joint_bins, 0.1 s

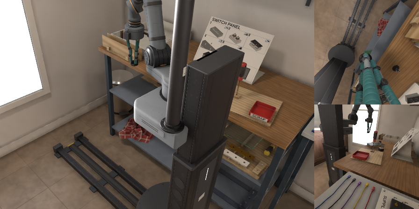R joints 13 9 16 119 -13 52 -107, 496 -147 999, 1 1 -100, 94 -33 1, 20. Torso joints 790. Base. Camera -543 791 1745, 54 -59 -60, -72 -70 5

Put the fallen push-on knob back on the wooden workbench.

137 131 129 130 129 125 121 1 128 128 128 128
